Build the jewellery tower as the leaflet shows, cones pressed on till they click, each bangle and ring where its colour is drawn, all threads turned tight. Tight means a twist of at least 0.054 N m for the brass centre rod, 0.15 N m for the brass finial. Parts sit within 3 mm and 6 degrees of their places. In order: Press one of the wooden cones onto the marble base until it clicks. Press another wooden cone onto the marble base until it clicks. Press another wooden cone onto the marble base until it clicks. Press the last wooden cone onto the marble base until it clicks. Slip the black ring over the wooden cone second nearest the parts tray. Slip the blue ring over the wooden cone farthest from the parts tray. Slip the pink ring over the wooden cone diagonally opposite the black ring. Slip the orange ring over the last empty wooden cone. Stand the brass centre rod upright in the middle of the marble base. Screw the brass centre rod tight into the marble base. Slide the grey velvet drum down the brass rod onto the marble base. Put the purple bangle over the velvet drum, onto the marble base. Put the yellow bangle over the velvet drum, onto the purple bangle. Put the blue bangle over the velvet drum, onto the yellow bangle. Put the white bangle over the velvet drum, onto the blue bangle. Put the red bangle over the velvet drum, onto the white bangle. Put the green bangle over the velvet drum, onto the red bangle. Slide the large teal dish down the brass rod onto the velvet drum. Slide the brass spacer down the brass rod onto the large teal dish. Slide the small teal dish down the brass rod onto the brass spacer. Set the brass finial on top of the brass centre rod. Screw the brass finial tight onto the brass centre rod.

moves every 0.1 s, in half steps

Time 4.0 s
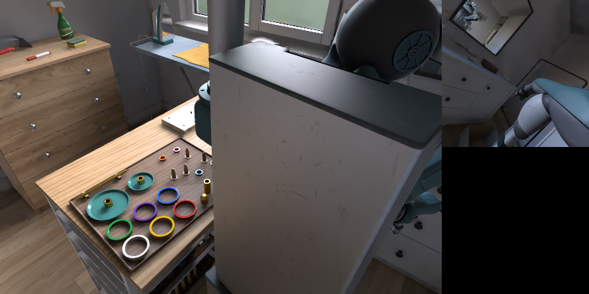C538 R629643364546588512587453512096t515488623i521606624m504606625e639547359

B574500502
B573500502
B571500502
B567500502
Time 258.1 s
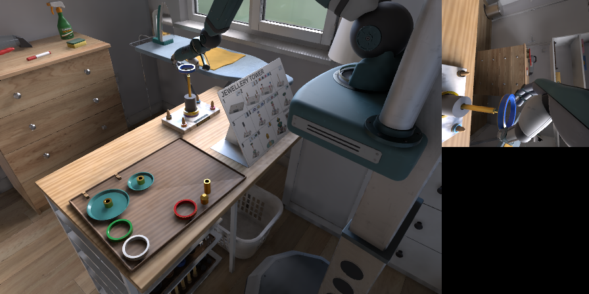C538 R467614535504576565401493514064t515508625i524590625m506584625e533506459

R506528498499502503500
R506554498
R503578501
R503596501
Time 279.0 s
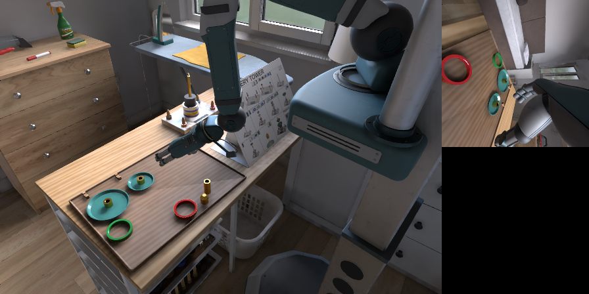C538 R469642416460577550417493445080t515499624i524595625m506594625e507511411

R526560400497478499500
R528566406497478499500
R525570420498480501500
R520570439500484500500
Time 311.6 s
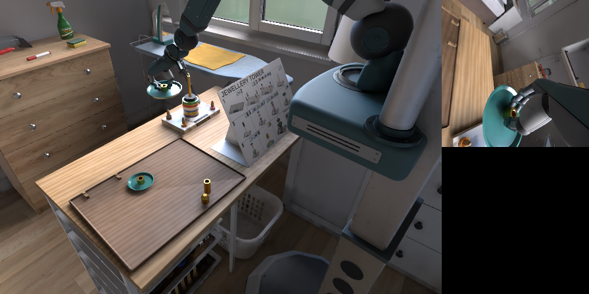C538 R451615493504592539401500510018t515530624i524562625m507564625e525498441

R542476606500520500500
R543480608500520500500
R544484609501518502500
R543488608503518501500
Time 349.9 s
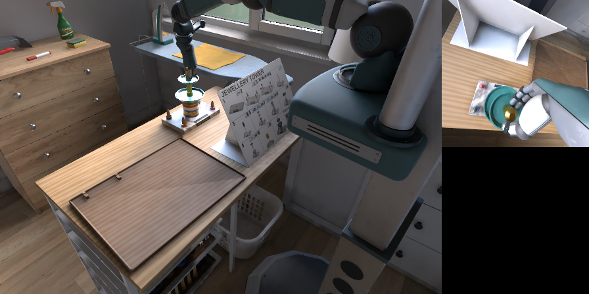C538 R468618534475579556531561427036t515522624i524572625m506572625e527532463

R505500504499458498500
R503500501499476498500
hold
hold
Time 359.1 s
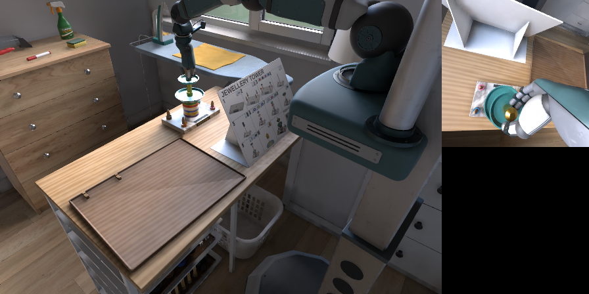C538 R468618534479579558526561425036t515521624i524572626m506572625e527533463

R505500504498446497500
R502500503499466498500
R501500502500484500500
hold
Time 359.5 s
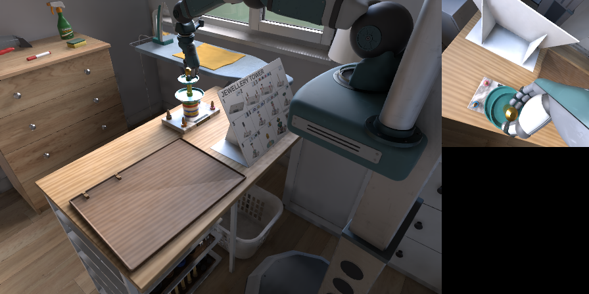C538 R468618534468580551542561432036t515521624i524572626m506572625e528532464

hold
Rt500505500i500494500m500495500
hold
Rt500505500i500494500m500495500
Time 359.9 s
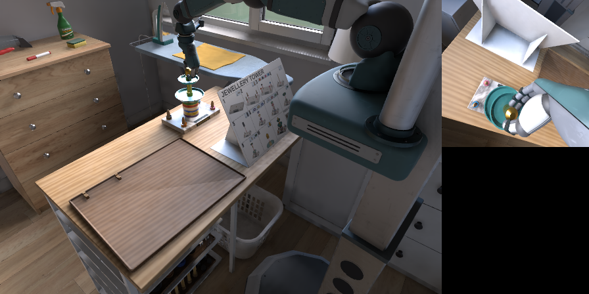C538 R468618534468580551542561432028t515525624i524568626m506569625e528532464

R500500500t500505500i500499499m500501500
Rt500504500m500501500
Rt500501500i500497500m500498500
Rt500505498i499493499m500494498
Rt501511497i499491498m500492497
R500500500500502500500t501515495i499491497m500492497
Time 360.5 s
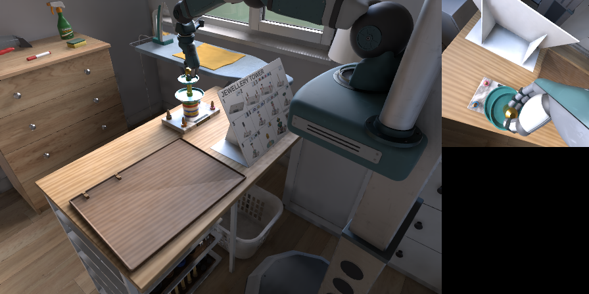C538 R468618534468580552542561432024t515528624i524565625m506568625e528532464

R497498499500516500500i499492498
R496498498501532502500m499492497
R493500497502552503500t502514496
R492500495504572507500
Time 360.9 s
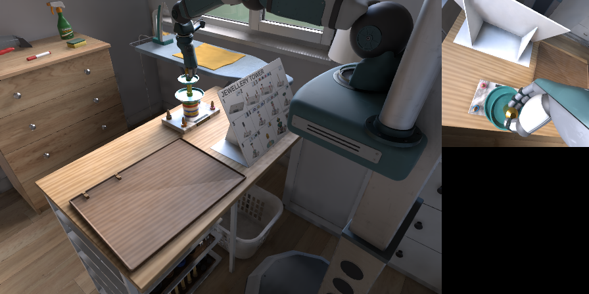C538 R468618534479579558526561425022t514529624i524565625m506568625e527534463

R488500496506592510500
R487498499507604515500
R487498501505612518500
R486500504505614523500
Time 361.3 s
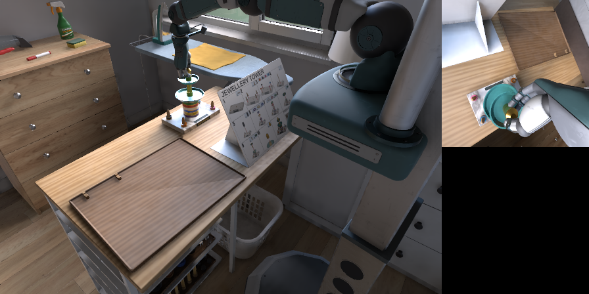C538 R467618534517577561466563430022t514528624i524565625m506568625e526537463

R488500508503616527500
R492500510501616531500
R496502512497618533500t505514496m500491496
R501504513494618535500
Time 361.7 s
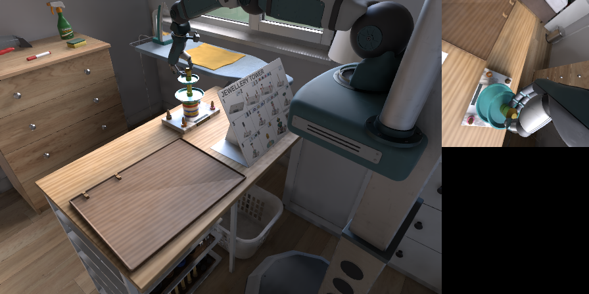C538 R467618534543584534415550483021t514529624i525564625m506565624e527535464

R503506512491616534500i498492498m500495499
R505508511487616535500
R506512510482616535500
R508512509478616533500
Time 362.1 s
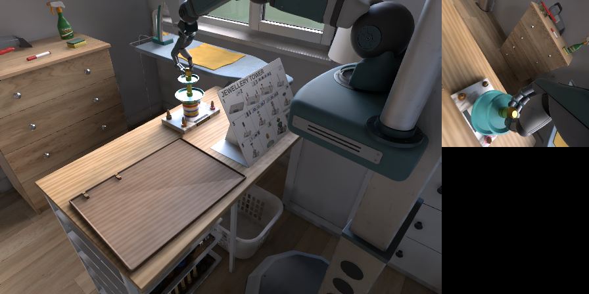C538 R467618535532595492421531553019t514530623i524564626m506564625e530528466

R510514508475614531500
R510514505473614529500
R511514502471614526500
R510512501469614522500
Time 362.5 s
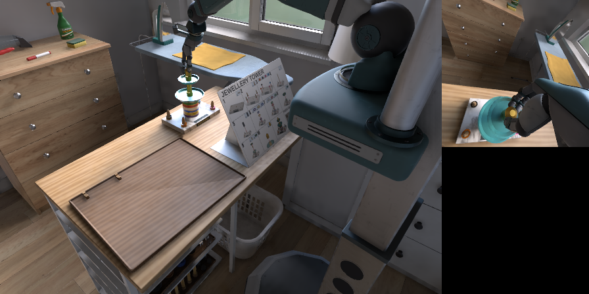C538 R468618536491593463477534591019t515529623i524563625m505564624e533524467

R509512499466612517500
R509510496466612514500
R508508495466612510500
R505506492468612506500
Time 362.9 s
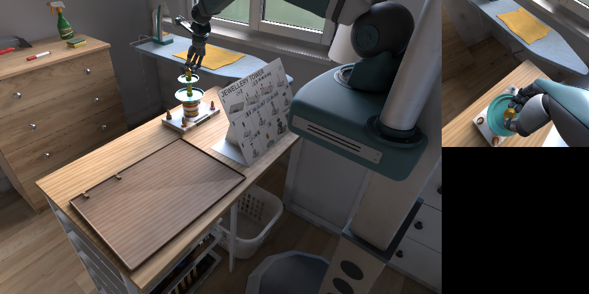C538 R469618536451581467541555573020t514528624i524561625m505564624e535523468

R502506489471612502500
R499506487474612500500t505516496i499497499
R496506486477612498500
R493506485481608496500
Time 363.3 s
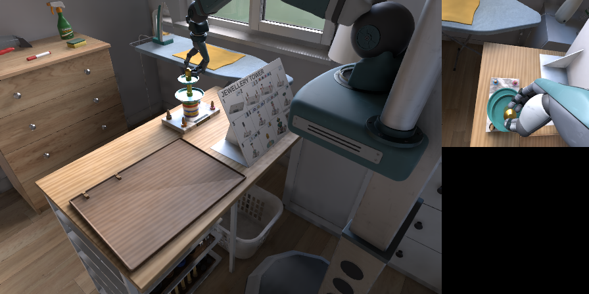C538 R469618535436577500576564511020t513528624i523561625m505565624e533523466

R490506488485596495500
R489508490491582497500
R491508494493562497500
R492508495496544498500
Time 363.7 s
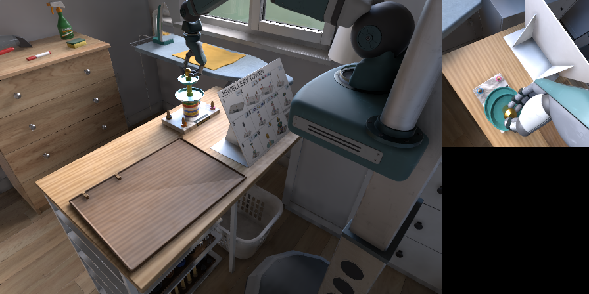C538 R469617534447579530569561461020t514529624i524562625m506566625e530527465

R494508499499524498500
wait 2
Rt504510497i499496499m500495498
Rt501504499i500499499m500498499
Rt500499500i500501500m500501500
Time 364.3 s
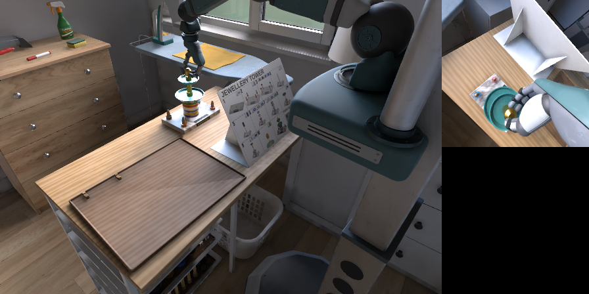C538 R469617534451580535565560454021t514529624i524563624m506566625e529528465

R497508502t500497500i500503500m500504500
Rt500495500i500505500m500506500
Rt501493500i500509500m500508500
Ri500509501m501503501
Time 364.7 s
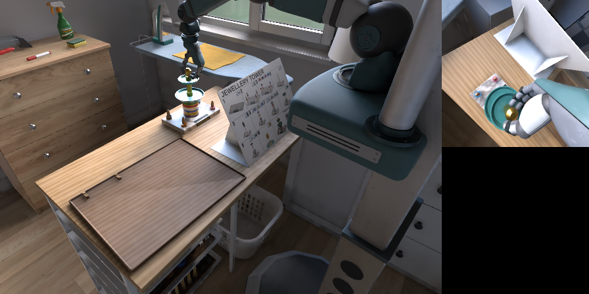C538 R468618535451580535565560454034t514523624i524570625m506573625e529529465

R499500498500500500500t501497501
R502500499500498500500i500501500
R501500502500484500500m500499500
R502500503501468502500i500498500
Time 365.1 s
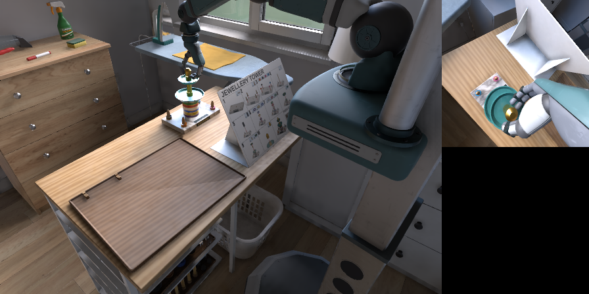C538 R468618535448580531568561459037t515521625i524573625m506572626e529529465

R503500505504448502500
R505500508507430503500
R505500511509412503500
R505500511514400503500
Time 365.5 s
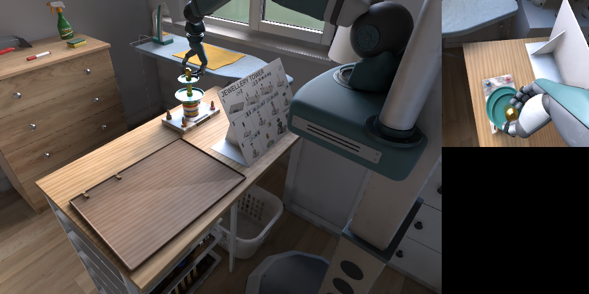C538 R468618535437577504577563502036t515521625i524572625m506572626e532526466

R500500512519392504500
R497500509523390502500
R494502506527388497500
R492500505530388495500
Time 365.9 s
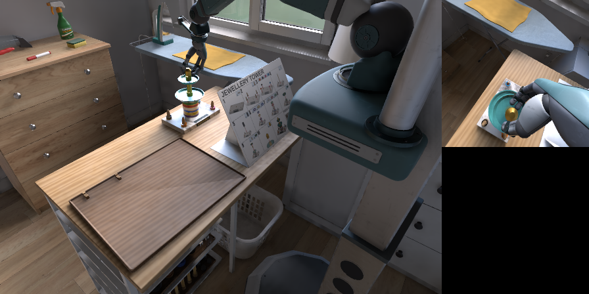C538 R468619536448580469549557566036t515521625i524572625m506572626e534524467

R491502504531388492500
R490502499533388488500
R489502498532388484500
R488502496532386479500
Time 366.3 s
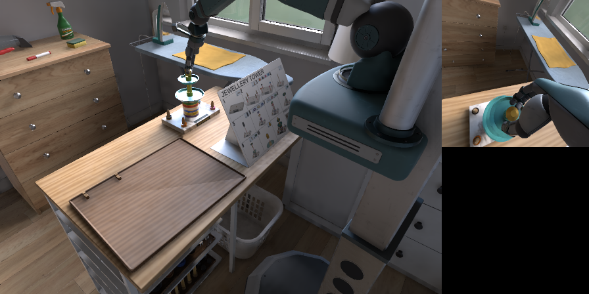C538 R467619536486591461485537592036t515521625i524572625m506572626e534524467

R490502495530386476500
R488502493529386474500
R489500490527386471500
R491500489523386469500
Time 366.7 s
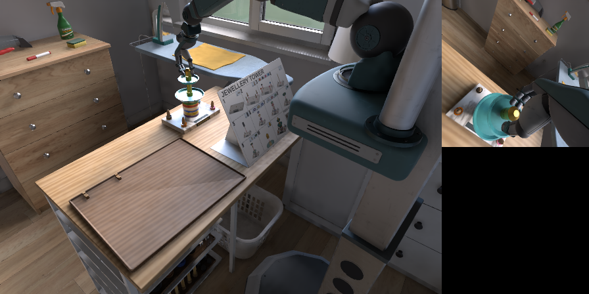C538 R467620535528595487425530560036t515521625i524572625m506572626e531528466

R494498490520386468500
R495498489516384466500
R497498488513384465500
R498498489509384466500
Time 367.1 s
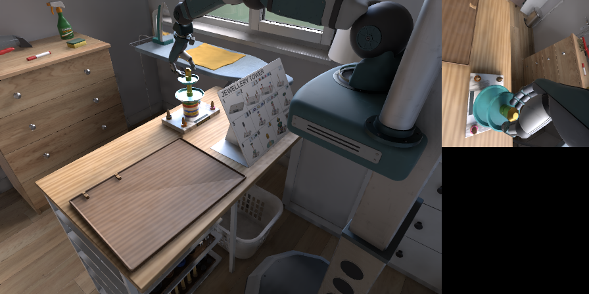C538 R467619535543585530412547492036t515521625i524572625m506572626e528532464

R501498490506384468500
R505498492502382470500
R509498492500384471500
R510498494497384473500
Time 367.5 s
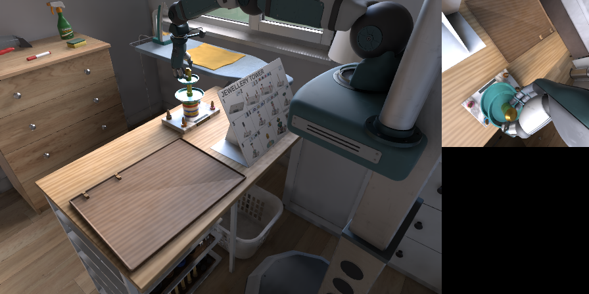C538 R467618534521577561457563435036t515521625i524572625m506572626e526536463

R512498497495386477500
R513500501494390483500
R512500504495402489500
R511500502495416492500
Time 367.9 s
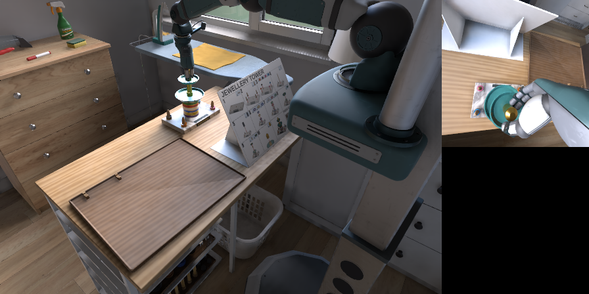C538 R467619534483578560520562424036t515521625i524572625m506572626e526534463

R508500502497436495500
R504500502498454497500
R502500503499476498500
R501500502500492500500
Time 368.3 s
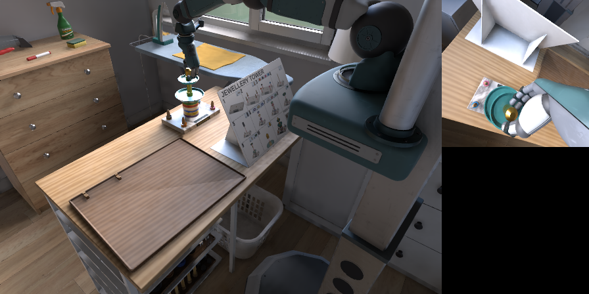C538 R468618534468580551542560432036t515521625i524572625m506572626e528532464

hold
hold
Rt500507500i500495500m500494500
hold
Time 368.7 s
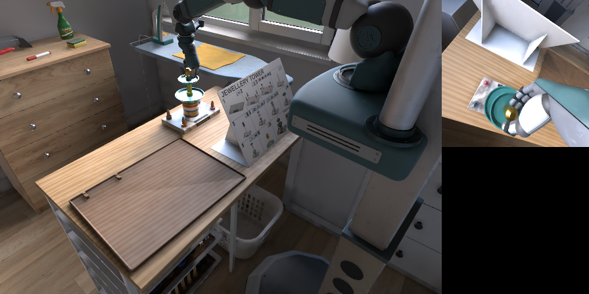C538 R468618534468580551542560432031t515524625i524570625m506570626e528532464

Rt500507500i500495500m500494500
R500500500t500506499i500495500m500499499
Rt500501499i500495500
Rt500503499i500499500m500497499
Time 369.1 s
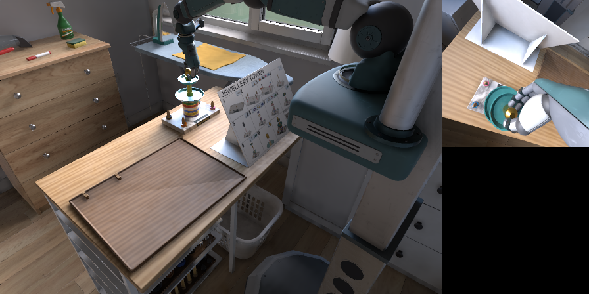C538 R468619534468580551542560432024t515528624i524566626m506568626e528532464

Rt501508498i499497499m500495499
Rt501514497i499495498m500493498
R500500500500502500500t502515496i499493498m500492497
R497500499500516500500
R496500498501532502500
R493500497502552503500
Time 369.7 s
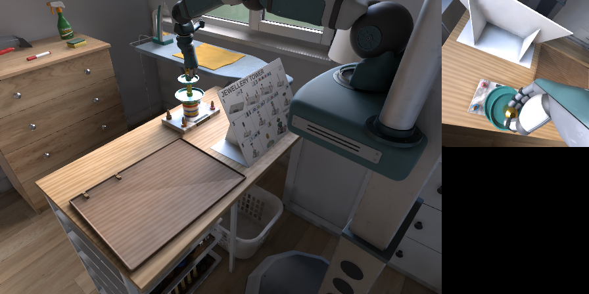C538 R468618534476579556530561427022t515529624i524565625m507568626e527533464

R492500495504570507500
R489500498506590510500
R487500499507606515500
R487500501505614518500
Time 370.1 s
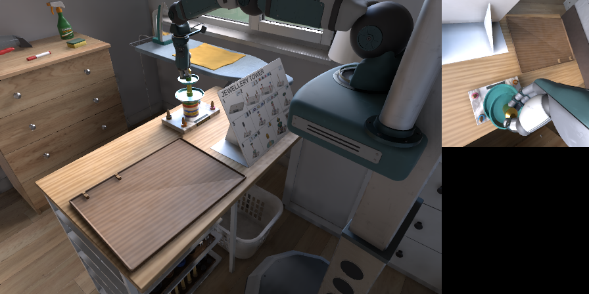C538 R467619534512577563474563427023t514528624i524565625m507568626e526536463

R489500505505614523500t502516495m499491496
R491500508503616527500
R492500510501616531500
R496502512497616533500t505515496m499490496
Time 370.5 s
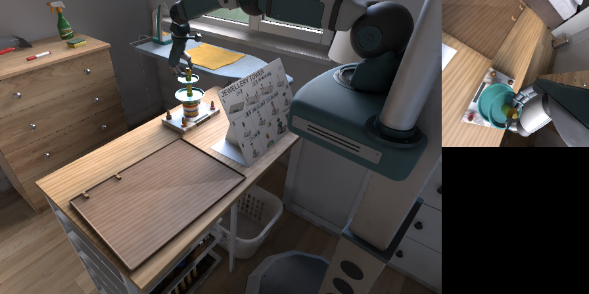C538 R467619534541582539419553474022t512529624i524565625m507568626e526536463

R499502513494616535500
R500504514492618536500
R501504513488618536500t508514496i498493498
R506510510482616535500
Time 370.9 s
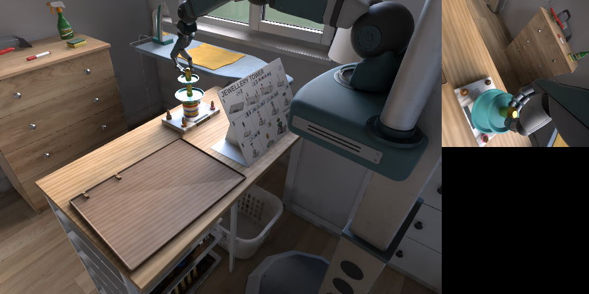C538 R467618535535594497417532545020t515530624i524565625m506565625e529530465

R506512510478614533500
R507512507475614531500
R510512505473614529500t503514497m500495498
R511512502471614526500
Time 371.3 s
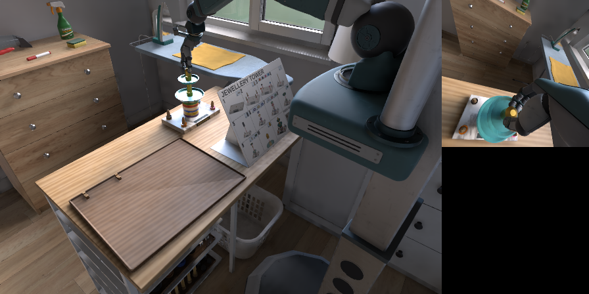C538 R468618536497594465468532589020t517529624i523564625m506564624e533525467

R510512501469614522500
R510510501467614519500t501515496
R508508497466612514500
R508506495466612510500t502518495i500496499m500496500
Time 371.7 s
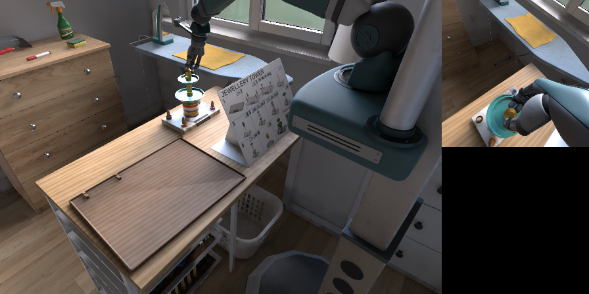C538 R468618536455582465535552578020t515528625i523562624m506564623e534523468

R507506493468612506500
R505506490471612502500
R501504487474610500500
R496504486477610498500
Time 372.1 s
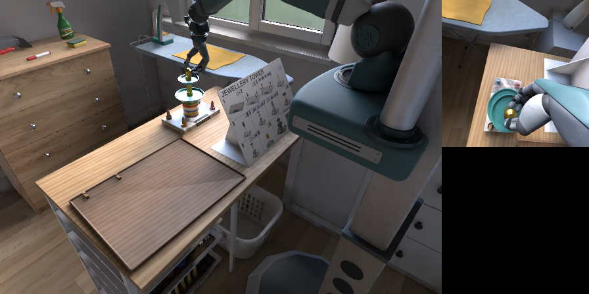C538 R469618536436576495574564520020t514528625i524561624m506566624e534523467

R493506485481608496500t503517495m500494499
R491506487485596495500
R491508489491582497500
R491508494495562496500
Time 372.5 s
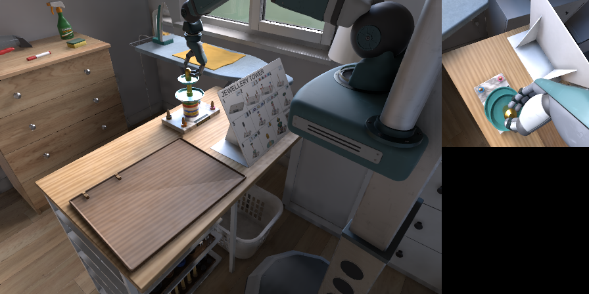C538 R469618535445579528571561465020t513529624i524562624m507566624e531526465

R492508495496546498500
R493508497499524498500
R496508500500508500500
hold
